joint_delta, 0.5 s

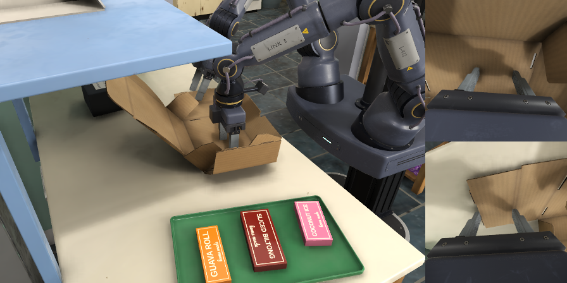R joints 1 20 3 117 -51 27 48, 484 -223 27, 42 0 -91, 13 99 6, 66. L joints -19 44 3 85 -24 60 28, 507 58 15, 0 0 -100, 12 99 0, 70. Torso joints 367. Base. Camera 829 719 542, -32 -75 -58, -92 40 -1

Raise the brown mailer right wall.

R481474538475554559478498 L502512497505497485503501 T499 B500500500
